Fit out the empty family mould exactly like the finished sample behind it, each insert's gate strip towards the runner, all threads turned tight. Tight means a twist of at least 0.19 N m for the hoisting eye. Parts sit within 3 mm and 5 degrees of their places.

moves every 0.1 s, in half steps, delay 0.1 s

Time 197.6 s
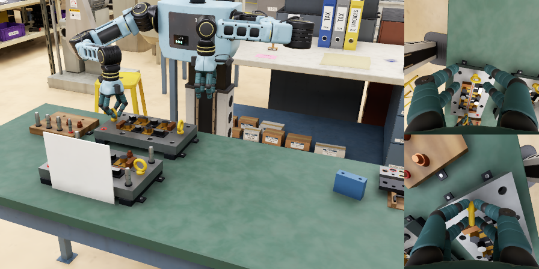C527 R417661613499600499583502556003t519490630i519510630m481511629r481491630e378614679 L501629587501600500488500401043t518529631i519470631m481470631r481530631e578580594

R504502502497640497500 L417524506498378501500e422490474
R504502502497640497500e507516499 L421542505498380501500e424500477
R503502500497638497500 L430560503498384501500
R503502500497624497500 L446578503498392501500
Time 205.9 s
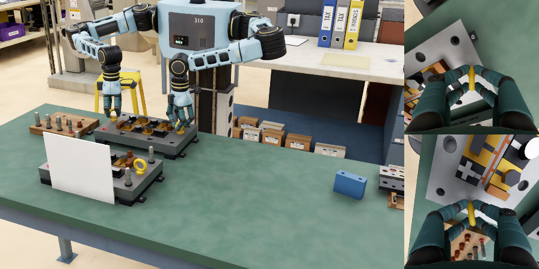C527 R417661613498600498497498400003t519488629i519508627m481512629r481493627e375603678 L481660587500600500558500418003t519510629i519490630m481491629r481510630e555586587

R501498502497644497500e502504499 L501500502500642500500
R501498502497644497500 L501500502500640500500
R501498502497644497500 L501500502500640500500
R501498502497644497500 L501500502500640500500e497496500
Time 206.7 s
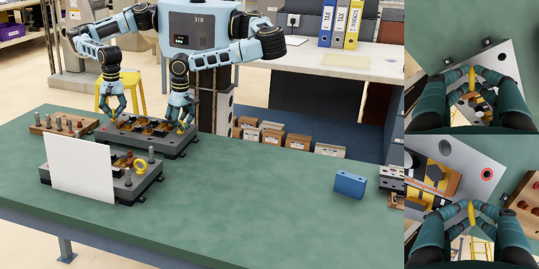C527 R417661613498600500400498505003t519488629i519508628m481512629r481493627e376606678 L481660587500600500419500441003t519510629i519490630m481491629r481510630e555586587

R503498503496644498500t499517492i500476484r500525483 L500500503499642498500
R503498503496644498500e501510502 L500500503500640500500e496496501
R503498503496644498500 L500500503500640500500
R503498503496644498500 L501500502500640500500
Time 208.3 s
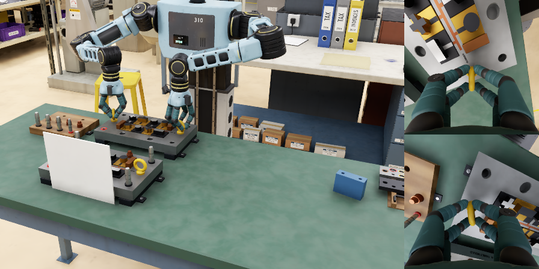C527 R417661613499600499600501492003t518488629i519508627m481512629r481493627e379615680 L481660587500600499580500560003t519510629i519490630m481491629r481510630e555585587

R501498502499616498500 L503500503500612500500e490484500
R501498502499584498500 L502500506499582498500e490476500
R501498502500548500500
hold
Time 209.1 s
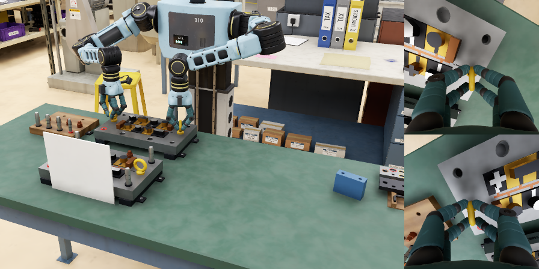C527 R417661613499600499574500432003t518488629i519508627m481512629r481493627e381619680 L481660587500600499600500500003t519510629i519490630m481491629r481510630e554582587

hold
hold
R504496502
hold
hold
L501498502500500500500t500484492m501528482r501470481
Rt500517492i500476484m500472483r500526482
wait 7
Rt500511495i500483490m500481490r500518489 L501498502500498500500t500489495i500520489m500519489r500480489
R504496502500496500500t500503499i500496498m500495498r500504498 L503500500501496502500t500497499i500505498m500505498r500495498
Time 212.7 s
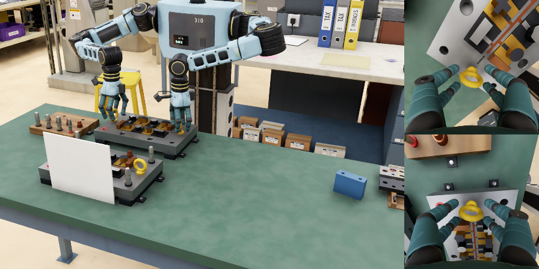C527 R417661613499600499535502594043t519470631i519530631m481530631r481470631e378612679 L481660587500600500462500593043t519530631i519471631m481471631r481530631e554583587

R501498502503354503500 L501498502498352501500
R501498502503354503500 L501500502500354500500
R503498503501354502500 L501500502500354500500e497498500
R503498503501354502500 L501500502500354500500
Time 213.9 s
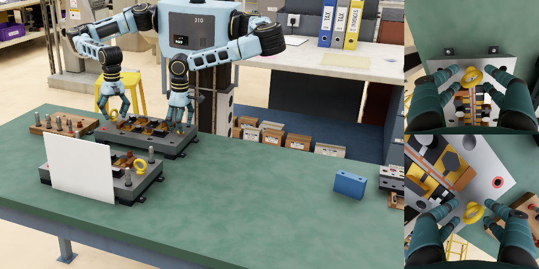C527 R418661613499600499412498452043t519470631i519530631m481530631r481470631e376606678 L481660587500600500468500405043t519530631i519471631m481471631r481530631e554583587

R501500502503354503500 L501498502500352500500
R501498502503354503500 L501500502500354500500
R501498502503354503500 L501500502500354500500
R501498502503358503500 L501500502500358500500
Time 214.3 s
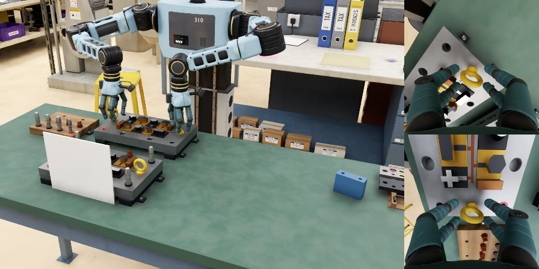C527 R418661613498600499484499401043t519470631i519530631m481530631r481470631e376604678 L481660587500600500555500417043t519530631i519471631m481471631r481530631e554583587

R501498502501372502500 L503498503500372500500e503496500
R501500502501394502500 L504498502498392501500
R501500502501428502500 L501498502498428501500
L501500502
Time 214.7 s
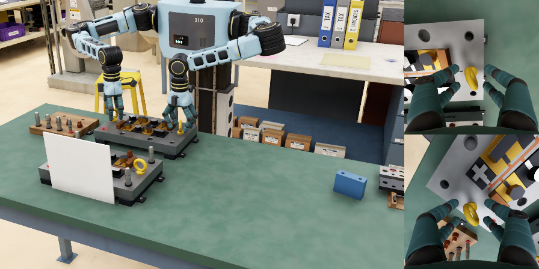C527 R417661613499600499541499409043t519470631i519530631m481530631r481470631e375603678 L481660587500600499592500462043t519530631i519471631m481471631r481530631e554583587

L501500502
hold
hold
hold
Rt500512500i500488500m500488500r500512500 Lt500488500i500511500m500511500r500488500
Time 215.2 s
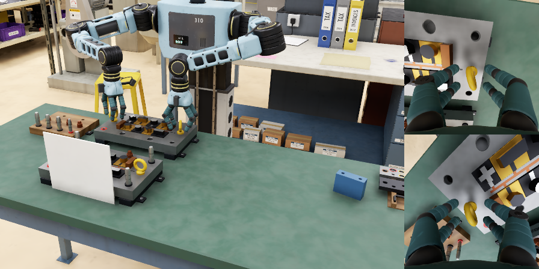C527 R417661613498600499551500414043t519470631i519530631m481530631r481470631e375603677 L481660587500600499596500472043t519530631i519471631m481471631r481530631e554582587

hold
Rt500512500i500488500m500488500r500512500 Lt500488500i500511500m500511500r500488500
Rt500511500i500488500m500488500r500512500 Lt500489500i500511500m500511500r500488500
Rt500503499i500495499m500495499r500504499 Lt500497499i500504499m500504499r500495499
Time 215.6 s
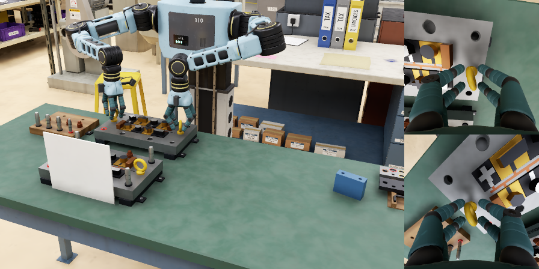C527 R417661613498600499551500414020t519482632i519518631m481519631r481481631e375603677 L481660587500600499596500472020t519517631i519481631m481481631r481518631e554582587

Rt500510495i500485493m500485493r500514494 Lt500491496i500515494m500515494r500484493
Rt500517490i500476486m500474485r500524486 Lt500485492i500526486m500525487r500473485
Rt500522488i500471481m500468480r500529482 Lt500480489i500533480m500530481r500467479
R501496502t499518491i500478486m500473484r500524485 Li500528482m500526483r500471481
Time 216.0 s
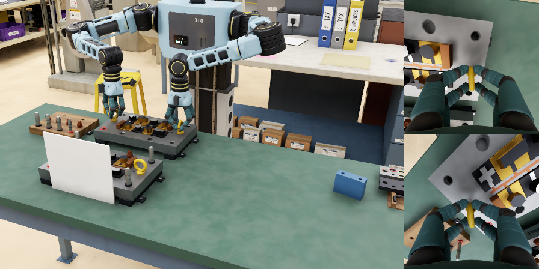C527 R418662613498600499551500414002t519488629i519507627m481511629r481491628e375603677 L481661587500600499596500472004t519509628i519489629m481491628r481511629e554583587

Li500528483r500471482
R500494500500512500500 L501496502500512500500t500485492m500525484
R500494500499532498500 L501496502500532500500
R500494500499564498500 L501496502500564500500
R500494500497598497500e502502499 L501496502500598500500
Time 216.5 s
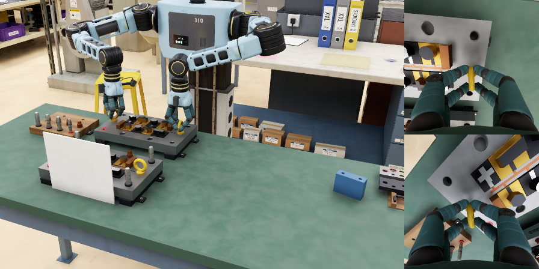C527 R418662613498600499543500410001t519488629i519506627m481511629r481491627e375603677 L481661587500600499593500463003t519509628i519489629m481491628r481511629e554583587

R501494502497624497500 L501498502500622500500
R500494503497638497500 L501498502500636500500
R500494503497644497500 L503496503500640500500e500498500
R501494504497644497500 L503496503500644500500
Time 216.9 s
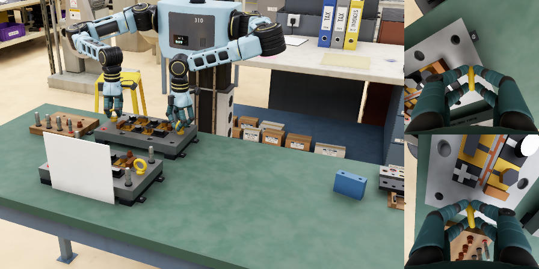C527 R418662613499600499489498401001t519488629i519506627m481511629r481492627e376604678 L481661587500600500559500420003t519509628i519489629m481491628r481511629e554583587

R501496504497644497500 L503496503499644498500
R502496506497646497500 L501498502499644498500
R502496506497646497500 L501498502500644500500
R502496506497646497500 L501496502500644500500e497500500
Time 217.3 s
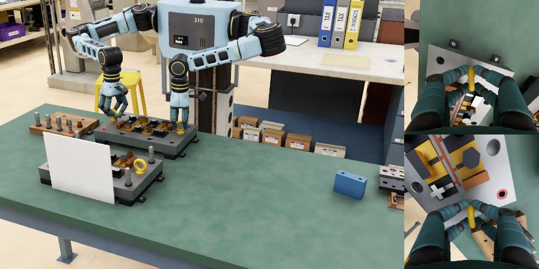C527 R417662613498600499416498446002t519489629i519507627m481512629r481492627e376606678 L481661587500600500475500403003t519509628i519489629m481491628r481511629e554583587

R504496507497644497500 L501496502498644501500
R504496507497644497500t500516492i500478485 L501496502498644501500
R506496508496644495500e501506502 L501496502498644501500
R506496508495646497500 L501498502498644501500e497500500
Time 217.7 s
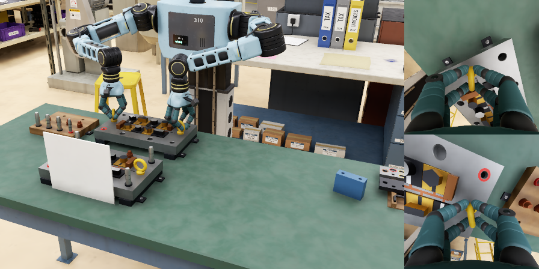C527 R417662613498600499401498512002t519488629i519507627m481512629r481492627e377607678 L481661587500600500419500442003t519509628i519489629m481491628r481511629e554583587

R508496506496646498500 L501498502498644501500
R508496506496646498500 L501496502500644500500
R509496505496644498500 L501496502500644500500
R509496505496644498500 L501496502500644500500
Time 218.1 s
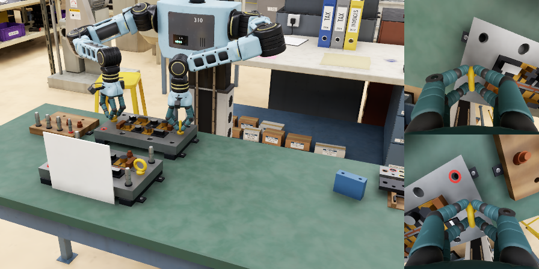C527 R416662613499600499440500580002t519488629i519507627m481512629r481492627e377608678 L481661587500600500402500517003t519509628i519489629m481491628r481511629e554583587

R511496504496644498500 L501498502498644501500e500496500
R510496502496644498500 L501498502498644501500
R510496502496644498500 L501496502498644501500
R510494500497644497500 L501496502500644500500
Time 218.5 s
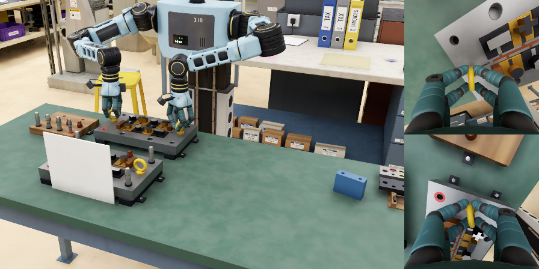C527 R416662614499600499514501599002t519488629i519506627m481512629r481492627e377611679 L481661587500600500443501582003t519509628i519489629m481491628r481511629e554583587

R510494500497646497500 L501498502501644502500
R509494498499646498500t499516492i500478485r500523485 L501498502501644502500
R509496498497646500500 L501498502501644502500e500496500
R507494496497644500500 L501498502500644500500
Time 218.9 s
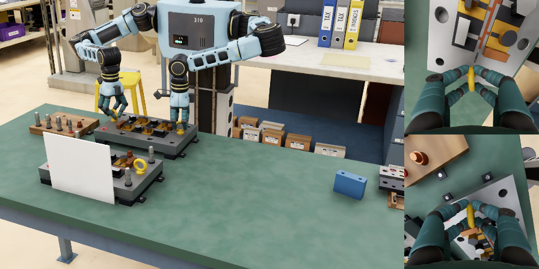C527 R417662614499600499581501559002t519488629i519506627m481512629r481492627e378614680 L481661587500600500519500598003t519509628i519489629m481491628r481511629e554584587

R506494498497644500500 L501498502500644500500
R505494496497644497500 L501498502500644500500
R505494496497636497500 L501498502500634500500
R503494497497620497500 L501496502500616500500
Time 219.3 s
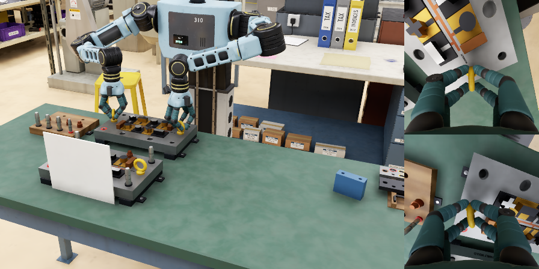C527 R417662614499600499599501485001t519488629i519506627m481512629r481492627e380617680 L481661587500600500583500555003t519509628i519489629m481491628r481511629e554583587

R503494497499590498500 L503496503500584500500
R502494499500554500500 L503496503500550500500
hold
Rm500474484r500524484
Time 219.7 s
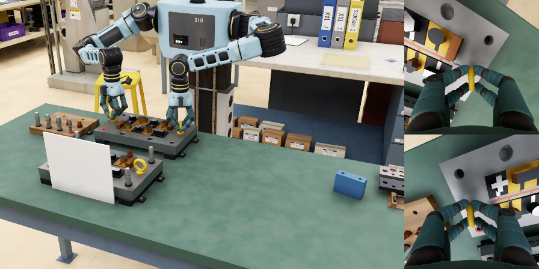C527 R418662614499600499576500435001t519488629i519506627m481512629r481492627e381620680 L481661587500600500600500505003t519509628i519489629m481491628r481511629e554584587

hold
hold
R501498502
hold
hold
R501498502
Lm500526483
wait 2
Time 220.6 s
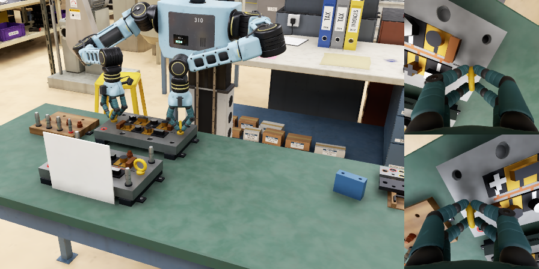C527 R418662614499600499574500432001t519488629i519506626m481511629r481492627e381620680 L481661587500600500600500502003t519509628i519489629m481491628r481511629e554584587

hold
Rt500515493i500479486m500475486r500523484 Lt499486493i500526484m500525484r500473483
R500496500500498500500t500507497i500489494m500487494r500512493 L501496502500498500500t500493497i500514494m500513494r500486494
R500494500500496500500t500499500i500501500m500501500r500499500 L501496502500496500500t500501500i500499500m500499500r500501500
R500494500500494500500t500498500i500502500m500502500r500498500 L501498502500494500500t500502500i500498500m500498500r500502500
R500494500500494500500t500496500i500504500m500504500r500496500 L503498503500492500500t500504500i500496500m500496500r500504500
R500496500500492500500t500488501i500515502m500513501r500487502 L503498503500492500500t500513501i500487501m500487501r500513501
